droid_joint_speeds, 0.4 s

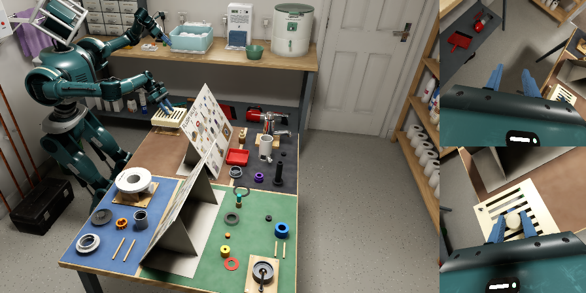R joints 92 2 -103 88 -125 89 108, 527 31 109, 60 -20 -78, -30 -95 1, 33. L joints 84 71 -43 119 -111 108 56, 445 388 358, 61 24 -75, 37 -93 1, 41. Torso joints 374. Base. Camera 1036 -1412 957, -13 80 -58, 99 16 0

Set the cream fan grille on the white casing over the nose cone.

[0.02, 0.06, -0.01, 0.12, -0.03, -0.06, -0.06, 1.00, 0.00, 0.00, 0.00, 0.01, 0.00, 0.00, 0.00, 0.63, 0.000, 0.000, 0.000, 0.000]
